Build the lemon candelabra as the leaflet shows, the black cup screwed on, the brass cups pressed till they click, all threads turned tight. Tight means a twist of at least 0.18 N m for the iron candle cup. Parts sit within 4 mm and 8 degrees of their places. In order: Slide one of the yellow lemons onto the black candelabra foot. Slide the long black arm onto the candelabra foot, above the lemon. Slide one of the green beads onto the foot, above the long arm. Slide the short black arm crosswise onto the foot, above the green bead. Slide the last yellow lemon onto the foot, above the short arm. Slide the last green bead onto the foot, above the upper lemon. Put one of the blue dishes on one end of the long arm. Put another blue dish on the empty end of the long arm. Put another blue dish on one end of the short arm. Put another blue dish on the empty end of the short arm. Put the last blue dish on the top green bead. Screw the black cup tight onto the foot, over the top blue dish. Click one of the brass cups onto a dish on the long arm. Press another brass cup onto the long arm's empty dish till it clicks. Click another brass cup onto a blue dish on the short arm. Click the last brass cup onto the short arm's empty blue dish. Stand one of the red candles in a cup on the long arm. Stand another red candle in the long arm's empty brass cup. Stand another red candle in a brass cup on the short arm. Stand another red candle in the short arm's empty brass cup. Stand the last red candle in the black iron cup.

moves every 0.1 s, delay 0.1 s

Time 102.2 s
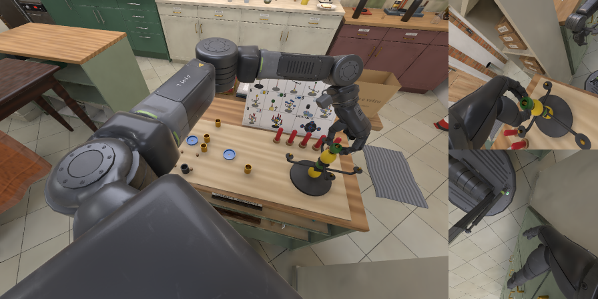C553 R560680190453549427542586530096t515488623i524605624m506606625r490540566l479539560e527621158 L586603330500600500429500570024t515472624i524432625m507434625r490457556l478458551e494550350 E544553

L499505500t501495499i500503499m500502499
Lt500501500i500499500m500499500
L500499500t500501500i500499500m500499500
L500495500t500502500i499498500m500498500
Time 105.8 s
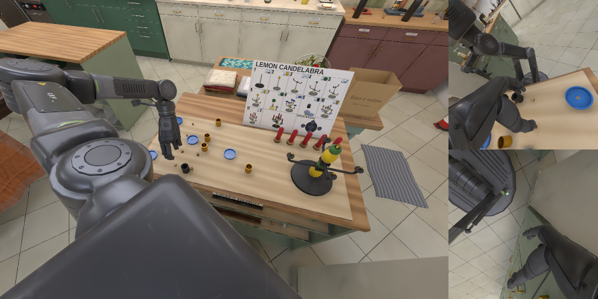C553 R561679190453549427542586530096t515488623i524605624m506606625r490540566l479539560e528621158 L440636353500600500493500600069t515495624i524412625m507411625r490460566l478461559e400549328 E544553

L451514508500505500500
L457511507
L469508505501502501500
L481505503
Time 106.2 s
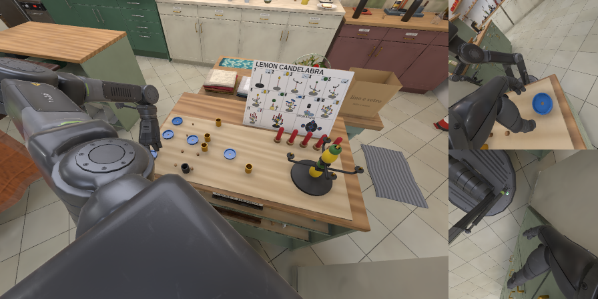C553 R561679190453549427542586530096t515488623i524605624m506606625r490540566l479539560e528621158 L422641356501600500498500600069t515495624i524412625m507411625r490460566l478461559e399549326 E544553

L492503501
L499502500
hold
hold
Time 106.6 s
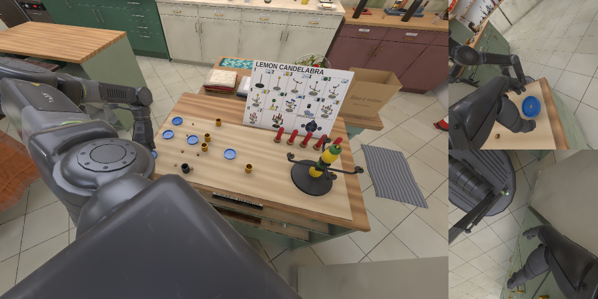C553 R561679190453549427542586530096t515488623i524605624m506606625r490540566l479539560e528621158 L417643356500600500499500600069t515495624i524412625m507411625r490460566l478461559e399548326 E544553

hold
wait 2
L503499500
L504499500
hold
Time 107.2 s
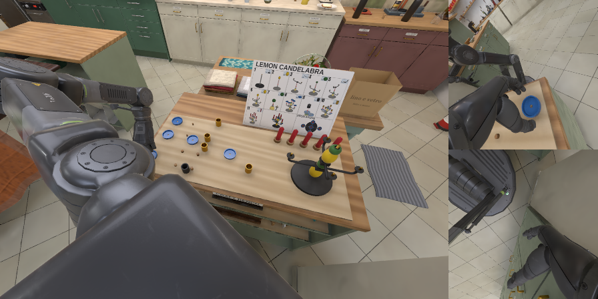C553 R561679190453549427542586530096t515488623i524605624m506606625r490540566l479539560e528621158 L417643356500600500499500600069t515495624i524412625m507411625r490460566l478461559e399548326 E544553

hold
hold
L501502500t500497500i500501500m500501500
L501507500t500492500i500503500m500503500r500500499l500500499
L501511500499500500500t500497500i500501500m500501500r500499500l501500500
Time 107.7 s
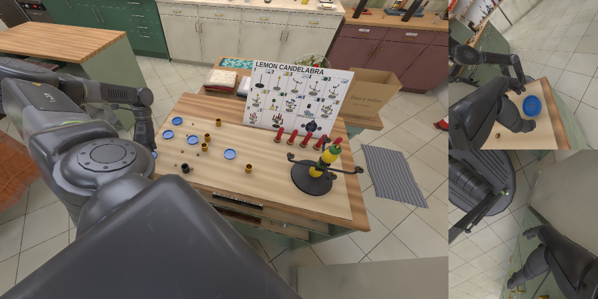C553 R561679190453549427542586530096t515488623i524605624m506606625r490540566l479539560e528621158 L418644356500600501499499600067t515494624i524412625m507412625r490460566l478461559e399549327 E544553

L501513500t500492500i500504500m500504500r500500499l501500499
L501511500t500497500i500504500m500504500r500500501l500500501
L501508500t500496500i500510500m500510500
Lt500496500i500505500m500505500
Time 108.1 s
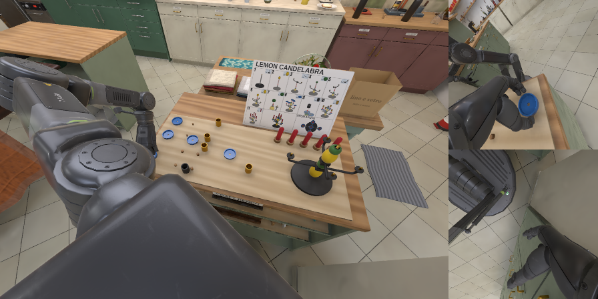C553 R561679190453549427542586530096t515488623i524605624m506606625r490540566l479539560e528621158 L418648356500600500499500600057t515487624i524416625m507415625r490460565l479461559e401550329 E544553

L501500500i500505500m500505500
Lt500494500i500502500m500502500r500500499
Lt501484498i499507499m500506498r500500497l501500498
Lt502474495i499511498m499511497
Lt502474495i499512498r500500497l501500497
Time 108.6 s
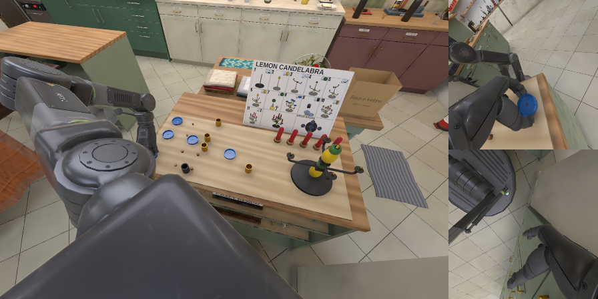C553 R561679190453549427542586530096t515488623i524605624m506606625r490540566l479539560e528621158 L417649356500600500499500600049t515485624i524421625m506421625r490460565l479461559e402550329 E544553

Lt502473494i499514498m500514497r500500497
Lr500500497l500500498
Lr500500497l500500498
L502496500t502475495m500513497r500500497l500500498
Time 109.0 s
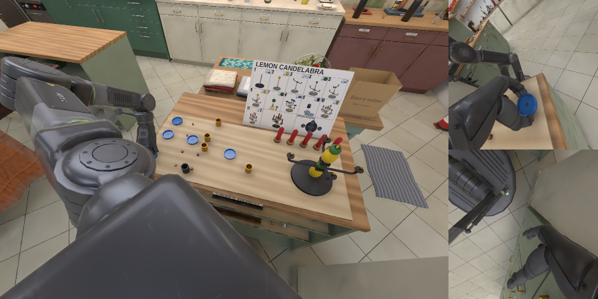C553 R561679190453549427542586530096t515488623i524605624m506606625r490540566l479539560e528621158 L417649356500600500499500600048t515484624i524421625m506421625r490460562l479460556e402550329 E544553

L503489500t502476495i498513498m500512497l501499498
L506481499t502478496i498512499m500511498r500499497l500499498
L518474498t502479496i498511499m500510498l500499498
L532471496t501480497l500500498
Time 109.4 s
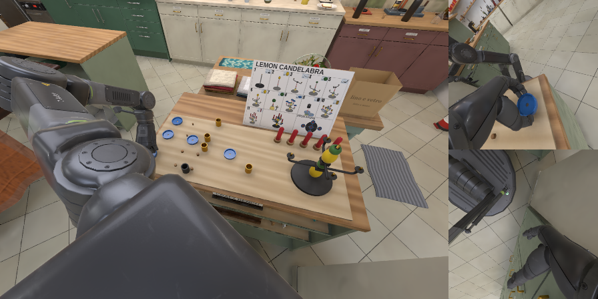C553 R561679190453549427542586530096t515488623i524605624m506606625r490540566l479539560e528621158 L418646356500600500499500600048t515485624i524421625m506421625r491460559l479460554e400549328 E544553

L546473494t501481497i499510499m500510498r499499499l500499498
L553479493
L559484493t501481497m500509498r499499499
L559487493r500499499
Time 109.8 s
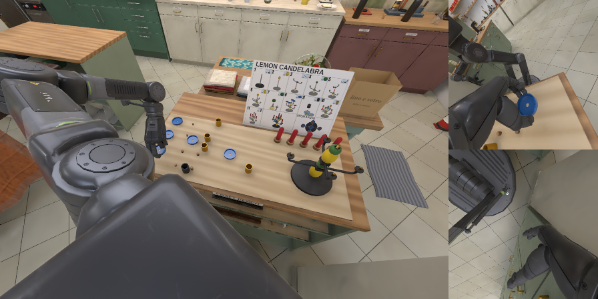C553 R561679190453549427542586530096t515488623i524605624m506606625r490540566l479539560e528621158 L434636354500600500499500600049t515485624i524421626m506421625r490459557l478459551e400549328 E544553

L560488493t501482497r500498499
L560488493
L560488493e523506522
L559488492e527503524
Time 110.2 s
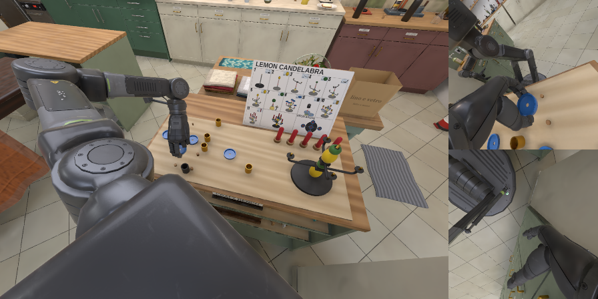C553 R561679190453549427542586530096t515488623i524605624m506606625r490540566l479539560e528621158 L457631351500600500499500600049t515485624i524422626m506421625r490457556l478458551e407552335 E544553

L559488492
L560488493
L560488492
L559488493e538502521
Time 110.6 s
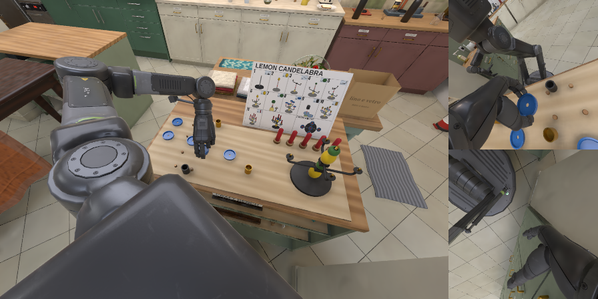C553 R561681190453549427542586530096t515488623i524605624m506606625r490540566l479539560e528621158 L483627348500600500499500600049t515485624i524422626m506421625r490457556l478458551e423556346 E544553

L559488493
L559488493
L560488492
L560488492
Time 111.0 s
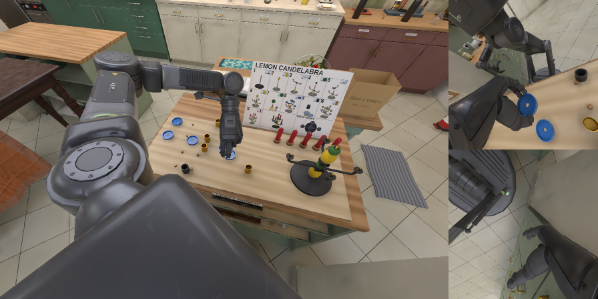C553 R560680190453549427542586530096t515488623i524605624m506606625r490540566l479539560e528621158 L503623345500600500499500600049t515485624i524422626m506421625r490457556l478458551e436556352 E544553

L560488492e551499510
L559489493e553497507
L558489493
L558489493t502481497i498510498
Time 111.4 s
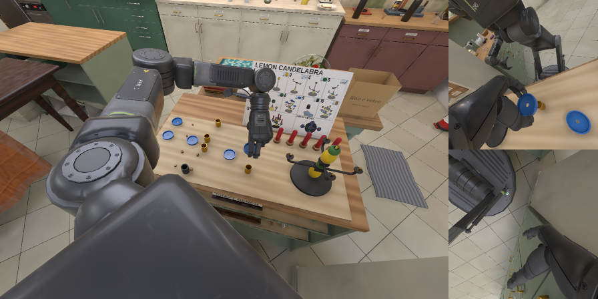C553 R560680190453549427542586530096t515488623i524605624m506606625r490540566l479539560e527621158 L529618342500600500499500600049t515485624i524422626m506421625r490457556l478458551e462556357 E544553

L558488492
L558488492
L553489493e550497489
L546491494t501479496i499511499m500510498e545494488
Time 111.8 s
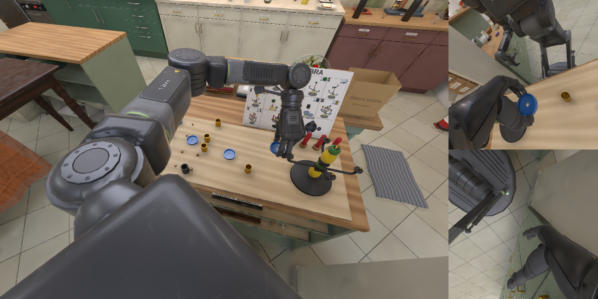C553 R560680190453549427542586530096t515488623i524605624m506606625r490540566l479539560e527621158 L552613339499600499499501600049t515485624i524421625m506421625r490457556l478458551e484556354 E544553

L534493496
L521496497
L510498499
L503501500
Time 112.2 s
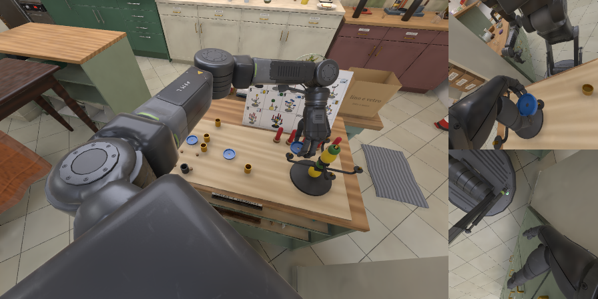C553 R560680190453549427542586530096t515488623i524605624m506606625r490540566l479539560e527621158 L564611337500600500499500600048t515485624i524421626m506421625r490457556l478458551e494555350 E544553

L500502500
L500500500
hold
hold
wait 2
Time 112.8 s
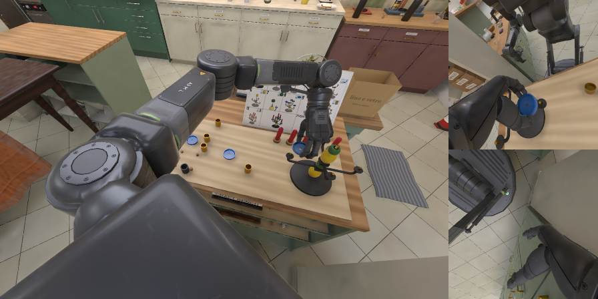C553 R560680190453549427542586530096t515488623i524605624m506606625r490540566l479539560e527621158 L565611337500600500499500600048t515485624i524421626m506421625r490457556l478458551e494555350 E544553

L498500500
hold
hold
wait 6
L493502500
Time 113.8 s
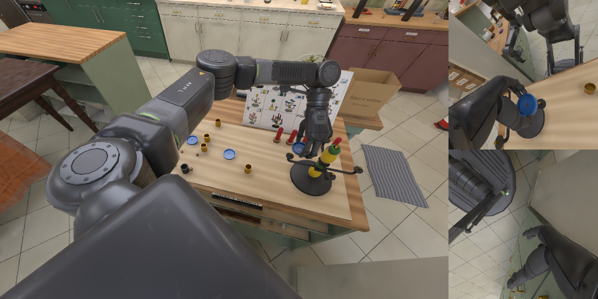C553 R560680190453549427542586530096t515488623i524605624m506606625r490540566l479539560e527621158 L564612337500600500499500600048t515485624i524421626m506421625r490457556l478458551e494555350 E544553

L487506500
L484509500499500500500
L487510500
L493510500
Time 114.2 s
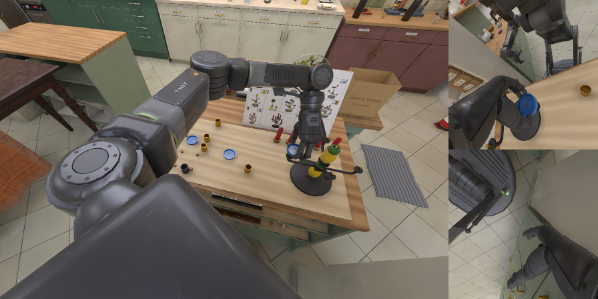C553 R560680190453549427542586530096t515488623i524605624m506606625r490540566l479539560e527621158 L559615337500600499499501600048t515485624i524421626m506421625r490457556l478458551e489557352 E544553

L498509500
L501509500
L501508500
L500505500
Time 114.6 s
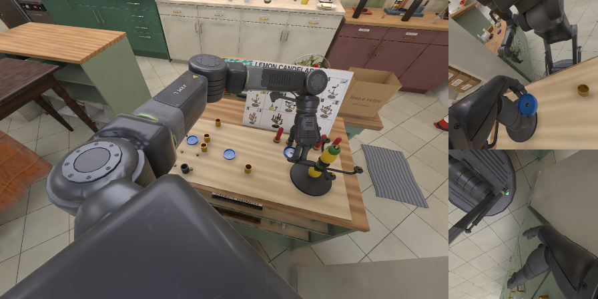C553 R560680190453549427542586530096t515488623i524605624m506606625r490540566l479539560e527621158 L559619337500600499499501600048t515485624i524421626m506421625r490457556l478458551e488559352 E544553

hold
L500500500
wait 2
L500499500
hold
L500502500
L500504500t501485498i498508499m500507499
